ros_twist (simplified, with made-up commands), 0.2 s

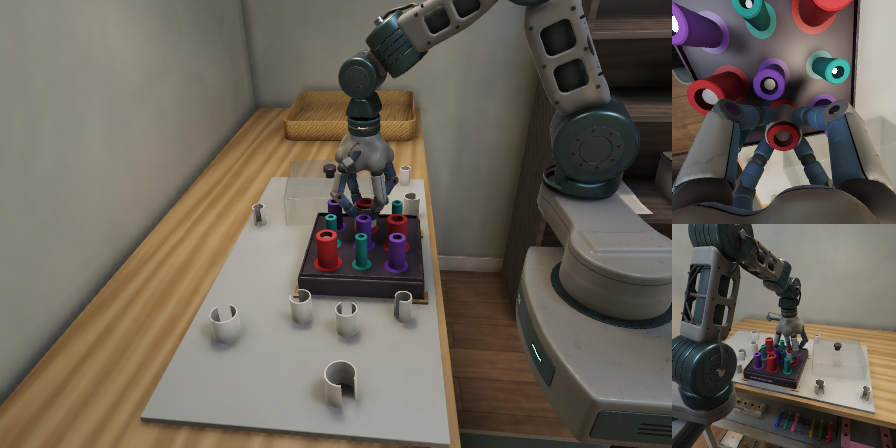R 426 -254 105, 0 -2 -100, 55 -83 1, 38, tips 0 -28 157, 28 0 157, 0 29 157, -30 0 157. Base. Camera 370 536 552, 12 -84 -52, -99 -12 -4

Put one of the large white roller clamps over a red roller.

twist: {linear: {x: 0.000, y: 0.000, z: -0.034}, angular: {x: 0.00, y: 0.03, z: 0.01}}
gripper: {position: 0.023}
thumb: {thumb_x: 0.000, thumb_y: 0.000, thumb_z: 0.000}
index: {index_x: 0.000, index_y: 0.000, index_z: 0.000}
middle: {middle_x: 0.000, middle_y: 0.000, middle_z: 0.000}
ring: {ring_x: 0.000, ring_y: 0.000, ring_z: 0.000}
cmd_vel: {linear: {x: 0.000, y: 0.000}, angular: {z: 0.00}}
